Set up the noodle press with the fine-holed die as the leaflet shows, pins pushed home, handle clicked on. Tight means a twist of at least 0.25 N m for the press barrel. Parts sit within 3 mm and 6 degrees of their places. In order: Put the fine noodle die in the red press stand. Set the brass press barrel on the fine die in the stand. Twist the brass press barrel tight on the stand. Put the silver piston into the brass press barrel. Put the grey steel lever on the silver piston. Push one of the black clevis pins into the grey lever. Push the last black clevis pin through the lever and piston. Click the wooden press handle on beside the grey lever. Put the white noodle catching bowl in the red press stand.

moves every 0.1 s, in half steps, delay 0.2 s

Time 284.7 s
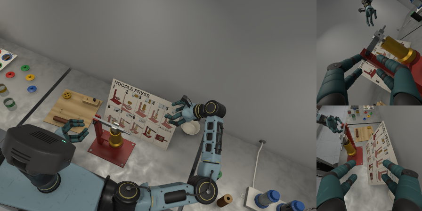C556 R548723392437571533546500589058t519463631i519537631m481538631r481463631e568710304 L444757388587487548538579452031t519524631i519476631m481476631r481524631e336751317

L478542631448470491500
L482544631450470492500
L485546632450470492500
L490546629450470492500
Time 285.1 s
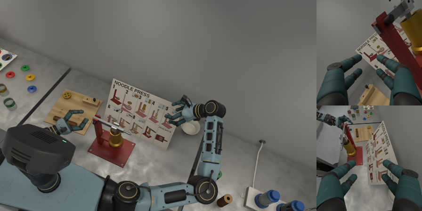C556 R548723392437571533546500589058t519463631i519537631m481538631r481463631e568710304 L440764409577499564551560439031t519524631i519476631m481476631r481524631e342757323

L495548630448470493500
L498552628448470493500e574526576
L502558626445468494500e586522580
L508562621443466495500e599518578
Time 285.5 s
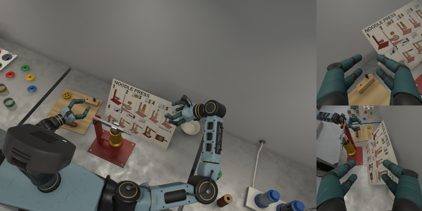C556 R548723392437571533546500589058t519463631i519537631m481538631r481463631e568710303 L438772430567515573564540434031t519524631i519476631m481476631r481524631e352762334

L517568611438464495500e615514575
L524572597438462493500e624506571
L527568575442464493500
L526558554450470496500
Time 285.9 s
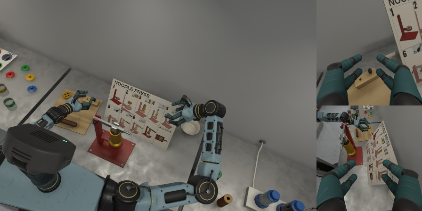C556 R548723392437571533547500589058t519463631i519537631m481538631r481463631e568710303 L439783450554536576576518438031t519524631i519476631m481476631r481524631e368764346

L520538530466480498500
hold
L503506503
hold
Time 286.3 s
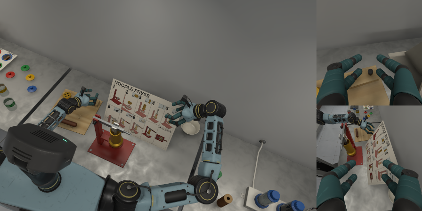C556 R549723392437571533546500589058t519463631i519537631m481538631r481463631e568710303 L443793459544553572585501447031t519524631i519476631m481476631r481524631e380763353

hold
hold
L500506500
L501512502
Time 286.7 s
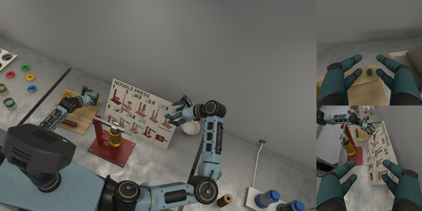C556 R548723392437571533546500589058t519463631i519537631m481538631r481463631e568710303 L443793459543555572586500449031t519524631i519476631m481476631r481524631e381763353

L502520504
L502524504
L502524504500498500500
L502520504
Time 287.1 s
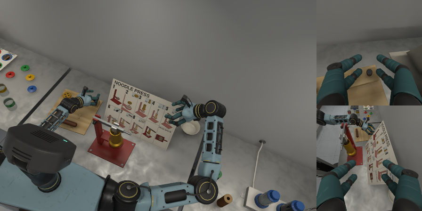C556 R548723392437571533546500589058t519463631i519537631m481538631r481463631e568710303 L444796460543555572586500449031t519524631i519476631m481476631r481524631e382763353

hold
hold
hold
hold
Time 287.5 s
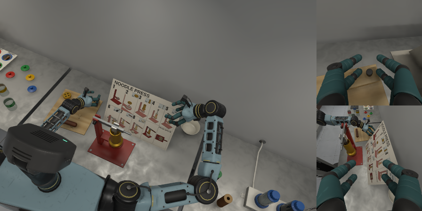C556 R549723392437571533546500589058t519463631i519537631m481538631r481463631e568710303 L444799461542555572586500449031t519524631i519476631m481476631r481524631e384763354

Lm500508501r500492501
Lm500507502r500493502
Lm500507502r500493502
Lm500509500r500491500
Lm500510499r500490499
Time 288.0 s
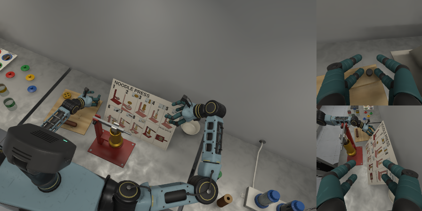C556 R549723392437571533546500589058t519463631i519537631m481538631r481463631e568710303 L444799461542555572586500449031t519524631i519476631m481482632r481518632e384763354

hold
Lm500510498r500490498
Lm500513497r500488497
hold
Lm500512496
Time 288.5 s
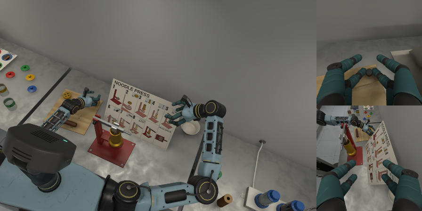C556 R548723392437571533546500589058t519463631i519537631m481538631r481463631e568710303 L444799461542555572586500449031t519524631i519476631m481487633r481514633e384763354

Lr500488496
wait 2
L497488499
L499474498
L499456498
L498446496
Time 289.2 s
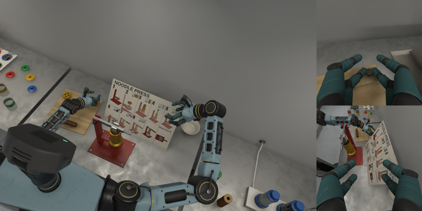C556 R548723392437571533546500589058t519463631i519537631m481538631r481463631e568710303 L444798461542555572586500449031t519524631i519476631m481487633r481514634e383763354

L498444496
L498452496
L497468499
L497482499
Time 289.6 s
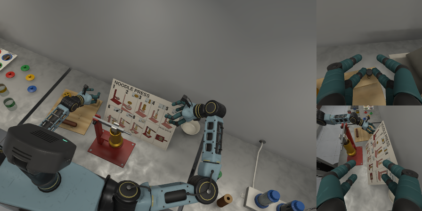C556 R548723392437571533546500589058t519463631i519537631m481538631r481463631e568710303 L444790460542555572586500449031t519524631i519476631m481487633r481514634e383762354

hold
hold
hold
hold
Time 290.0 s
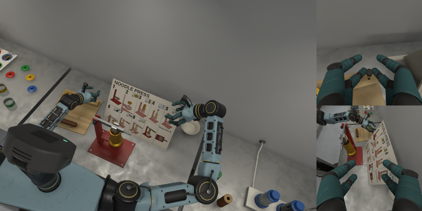C556 R548723392437571533546500589058t519463631i519537631m481538631r481463631e568710303 L444787460542555572586500449031t519524631i519476631m481487633r481514634e383762354

L505474491507506506500
L513446485512512512500
L523414474519518518500e483492512
L531392466523522522500e481490517
L538382459529524524500e482488519
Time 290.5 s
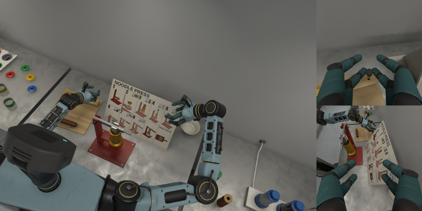C556 R548723392437571533546500589058t519463631i519537631m481538631r481463631e568710303 L445782459543554573584505447031t519524631i519476631m481487633r481514634e381762354

L543380450530526524500
L548384441531528521500
L551388433531528519500
L556396424532528518500
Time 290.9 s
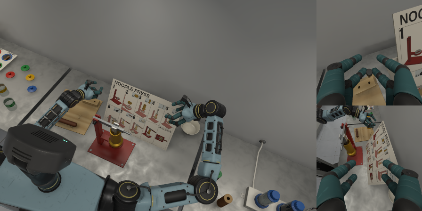C556 R548723392437571533546500589058t519463631i519537631m481538631r481463631e568710303 L452764453546548575575525438031t519524631i519476631m481487633r481514634e379761357

L559404416533528514500
L561412411534528511500
L563418406533528509500
L562426400534528507500e503498501
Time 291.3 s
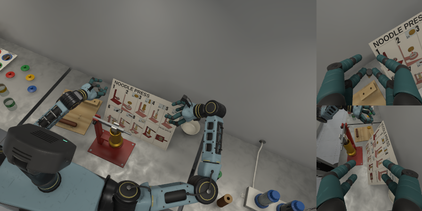C556 R548723392437571533546500589058t519463631i519537631m481538631r481463631e568710303 L461748441552540575562543434031t519524631i519476631m481487633r481514634e378760357

L564432394533528505500
L563438392535528504500
L564444388534530502500
L564452384534530502500
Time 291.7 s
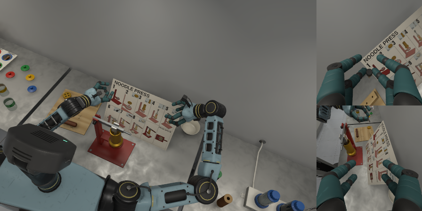C556 R548723392437571533546500589058t519463631i519537631m481538631r481463631e568710303 L472736426562529573550557435031t519524631i519476631m481487633r481514634e379760357

L563460382533530500500
L560468379535530500500e507508490
L557474378535532500500
L553482373537534499500
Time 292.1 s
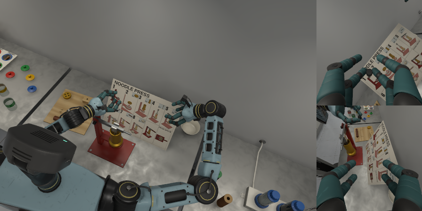C556 R549723392437571533546500589058t519463631i519537631m481538631r481463631e568710303 L483728407572517567539570440031t519524631i519476631m481487633r481514634e381762355

L550490372538534501500
L544502368539536500500
L535512368542536501500e478504486
L518530369546538504500
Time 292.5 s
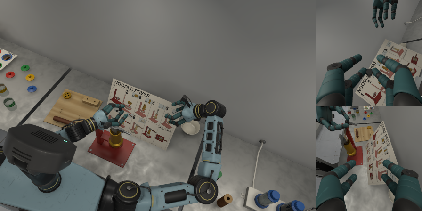C556 R548723392437571533546500589058t519463631i519537631m481538631r481463631e568710304 L492725388583505556529581450031t519524631i519476631m481487633r481514634e381764352

L498546378549540506500
L469568398551538512500
L443582422550536515500
L418590454548530518500
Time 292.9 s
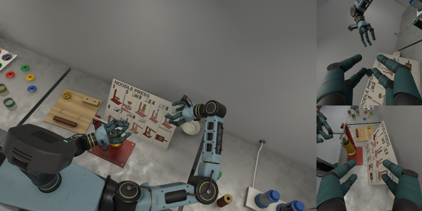C556 R549723392437570533546500589058t519463631i519537631m481538631r481463631e568710303 L495730367592495538519593467031t519524631i519476631m481487633r481514634e372763350

L404590482541524519500
L407580498534518518500
L419568506526512515500
L445544505518508510500
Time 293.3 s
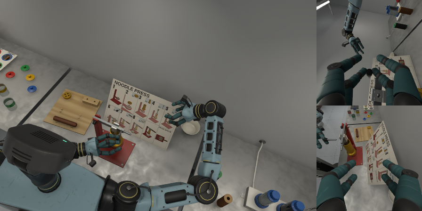C556 R548723392437570533546500589058t519463631i519537631m481538631r481463631e568710303 L483743359597496522506599489031t519524631i519476631m481487633r481514634e352756347

L469524503
L486510502505502502500
L494504501
hold
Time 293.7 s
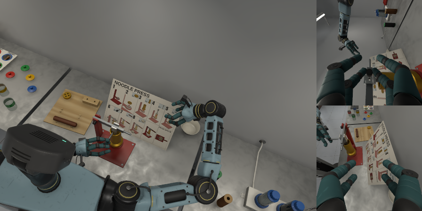C556 R548723392437571533546500589058t519463631i519537631m481538631r481463631e568710303 L475750360598500518500600499031t519524631i519476631m481487633r481514634e344752345

hold
L499498507
L502496514
L505496520
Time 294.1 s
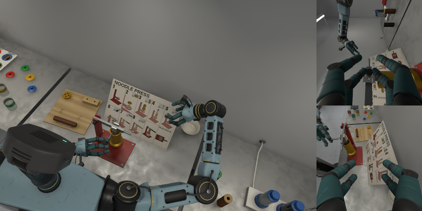C556 R548723392437571533546500589058t519463631i519537631m481538631r481463631e568710303 L475751360598500517500600500031t519524631i519476631m481487633r481514634e344752345

L508498523
L508498523
L509498525
L510498526
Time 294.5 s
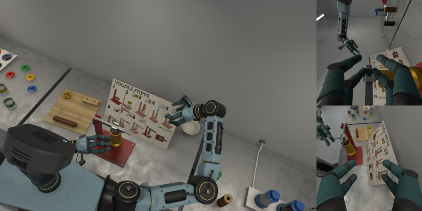C556 R548723392437571533546500589058t519463631i519537631m481538631r481463631e568710303 L476750364598500517500600500031t519524631i519476631m481487633r481514634e346751348

L511500530
L513500534
L513500534
L510498528
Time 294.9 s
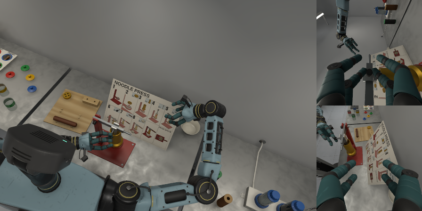C556 R548723392437571533546500589058t519463631i519537631m481538631r481463631e568710303 L479750369599500517500600500031t519524631i519476631m481487633r481514634e348751351

L507498521
L502498514
L500498511
hold
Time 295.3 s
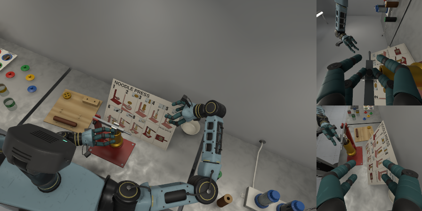C556 R549723392437571533546500589058t519463631i519537631m481538631r481463631e568710303 L480750373599500517500600500031t519524631i519476631m481487633r481514634e350750354

L499500503
hold
hold
Lm500491500r500508500
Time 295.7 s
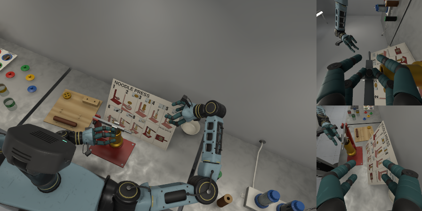C556 R548723392437571533546500589058t519463631i519537631m481538631r481463631e568710303 L481750374598500517500600500031t519524631i519476631m481487633r481513634e350750355

Lr500509500
Lm500492499r500509499
Lm500492500r500510500
Lm500497500r500512500
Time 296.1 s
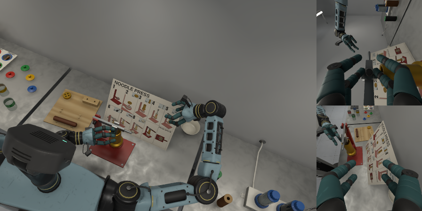C556 R548723392437571533546500589058t519463631i519537631m481538631r481463631e568710303 L481750374598500517500600500031t519524631i519476631m481480633r481517633e350750355

Lm500499501r500515502
Lm500501501
Lr500511503
Lm500501500r500509502
Lr500507503
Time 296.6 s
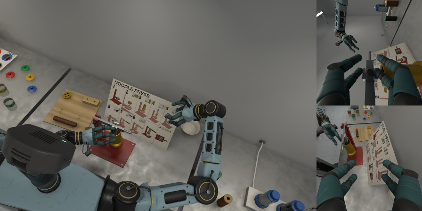C556 R548723392437571533546500589058t519463631i519537631m481538631r481463631e568710304 L480750374598500517500600500031t519524631i519476631m481478634r481520633e350750355

Lr500506503
hold
Lr500508502
Lr500509501
L499500498t500502500i500498500m500497497r500506496
L491500489t500506500i500494500m500492497r500512495
L479502477i500494500r500514495
L460506465502496499500r500514497
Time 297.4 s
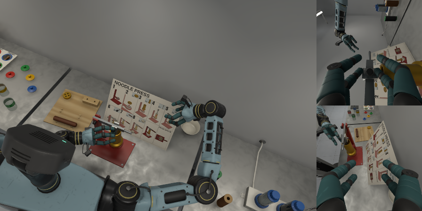C556 R548723392437571533546500589058t519463631i519537631m481538631r481463631e568710304 L480750373598500517500600500035t519526631i519475631m481476632r481521631e350750355

L441516461501490497500r500512499
L420532474503476497500r500506500
L406550492504466494500r500498502
L394564508503456497500
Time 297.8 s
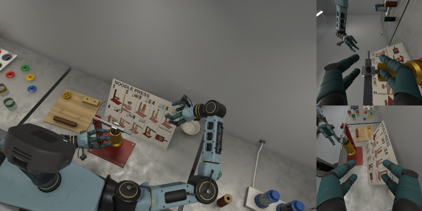C556 R548723392437571533546500589058t519463631i519537631m481538631r481463631e568710303 L473752369597499522501600500043t519530631i519470631m481470631r481535629e343752343

L386572520501452497500r500496502
L380572530498448501500r500497501
L379572537497448503500e548486294
L378568542494448505500e557478330
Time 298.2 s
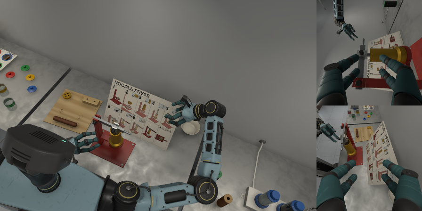C556 R548723392437570533546500589058t519463631i519537631m481538631r481463631e568710304 L456761372590496544503600501043t519530631i519470631m481470631r481531631e341755308

L377562544490450507500e560476365
L379556548488450508500e552476400
L381550552484452509500e540480429
L382544555483454510500e524486456
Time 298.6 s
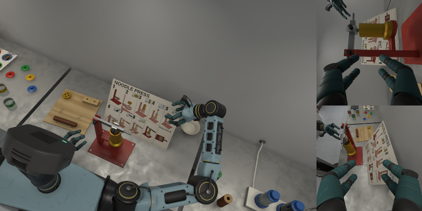C556 R548723392437570533546500589058t519463631i519537631m481538631r481463631e568710304 L437771380575502566500600497043t519530631i519470631m481470631r481530631e349752286

L382540560479454512500
L384536563474456511500
L385534565471458513500
L385530567467460515500
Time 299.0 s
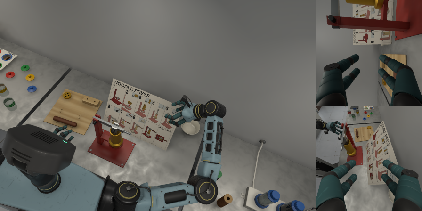C556 R548723392437571533546500589058t519463631i519537631m481538631r481463631e568710304 L418779389557514581496599486043t519530631i519470631m481470631r481530631e350749281

L385528571464462516500
L386528573455464518500
L391528575446466518500
L400530580433472517500
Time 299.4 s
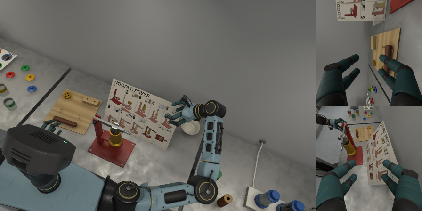C556 R548723392437571533546500589058t519463631i519537631m481538631r481463631e568710304 L400784400539534586492594466043t519530631i519470631m481470631r481530631e336745293

L417530579421480516500
L443526569419492510500e447354713
L465520558422498507500e483402661
L486514546427506498500e514480603
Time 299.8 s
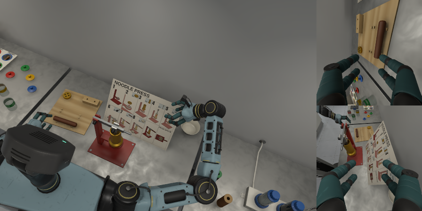C556 R548723392437571533547500589058t519463631i519537631m481538631r481463631e568710304 L387791412527567569492573432043t519530631i519470631m481470631r481530631e321727324

L519514537425520484500e543560575
L557518529423534465500
L592522524426546448500
L608522521435550439500
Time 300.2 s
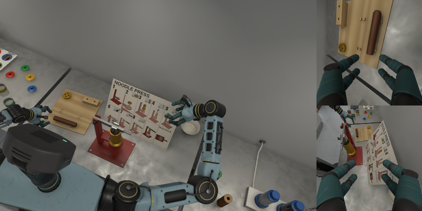C556 R548723392437571533546500589058t519463631i519537631m481538631r481463631e568710303 L386796419533588535490540409043t519530631i519470631m481470631r481530631e325730339

L602520518449546440500
L584516511462538449500
L553508505478524466500
hold
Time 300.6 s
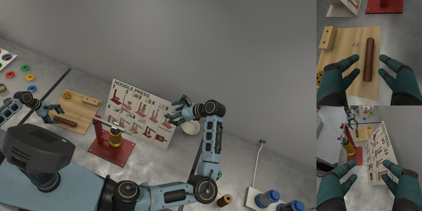C556 R548723393437571533547500589058t519463631i519537631m481538631r481463631e568710303 L402800422563578495474514404043t519530631i519470631m481470631r481530631e343745353

hold
L501500497
hold
hold
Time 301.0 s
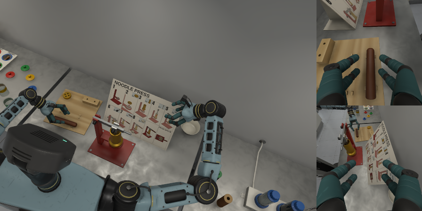C556 R548723392437571533546500589058t519463631i519537631m481538631r481463631e568710303 L406800422568572488470512405043t519530631i519470631m481470631r481530631e347747356

L501512497
L505522496501500502500
L506534495
L506540495
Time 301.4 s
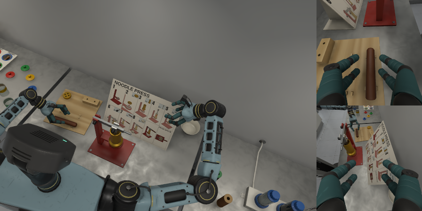C556 R548723392437571533546500589058t519463631i519537631m481538631r481463631e568710303 L406802422568572488470512405043t519530631i519470631m481470631r481530631e348748356

L507538497
L507532497
L503522497
hold
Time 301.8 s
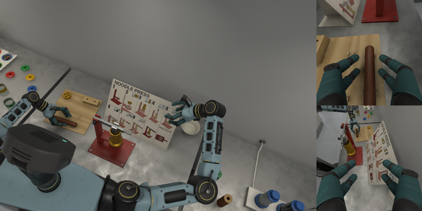C556 R548723392437571533546500589058t519463631i519537631m481538631r481463631e568710303 L407808422568573488470512405043t519530631i519470631m481470631r481530631e351749356

hold
hold
Lr500501500
hold
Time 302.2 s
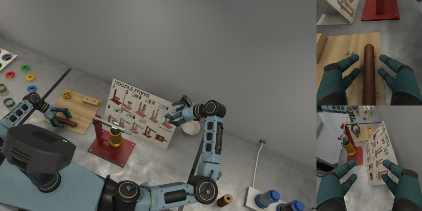C556 R548723392437571533546500589058t519463631i519537631m481538631r481463631e568710303 L407809421567573488470512405043t519530631i519470631m481470631r481529631e351750356

Lm500507500r500501500
L499500498m500510500r500490500
L499500498500500500500m500510500r500491501
Lm500509500
Lr500495501
Lr500495500
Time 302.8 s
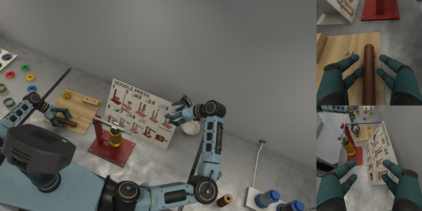C556 R548723392437571533546500589058t519463631i519537631m481538631r481463631e568710303 L407809421567573488470512405043t519530631i519470631m481479631r481523631e351750356

Lm500506500
Lm500508499r500495500
Lm500510499
Lm500511497
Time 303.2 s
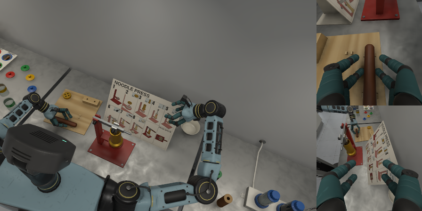C556 R548723392437571533546500589058t519463631i519537631m481538631r481463631e568710303 L407809421567573488470512405043t519530631i519470631m481481632r481522632e351750356

Lm500512496
hold
Lm500509496
Lm500508496
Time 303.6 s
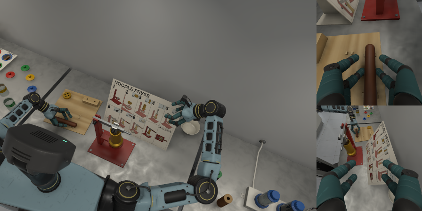C556 R548723392437571533546500589058t519463631i519537631m481538631r481463631e568710303 L407809422567573488470512405043t519530631i519470631m481483632r481522633e351750356

Lm500506496
L501500497
L499490498m500501500
L499478498m500502500
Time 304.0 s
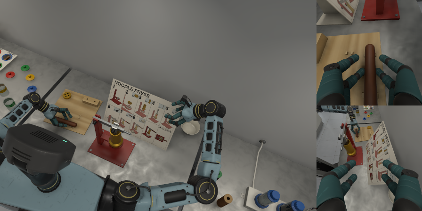C556 R548723392437571533546500589058t519463631i519537631m481538631r481463631e568710303 L407809421567573488470512405043t519530631i519470631m481482631r481522633e351750356

L499462498m500503501r500494499
L498452496m500506500r500494499
L498452496m500509499r500493500
L497458497m500511497
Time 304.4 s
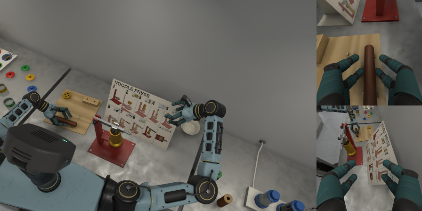C556 R548723392437571533546500589058t519463631i519537631m481538631r481463631e568710303 L408805421567573488470512405043t519530631i519470631m481481632r481521633e349749356

L499470498m500512495r500492499
Lm500510496
hold
hold
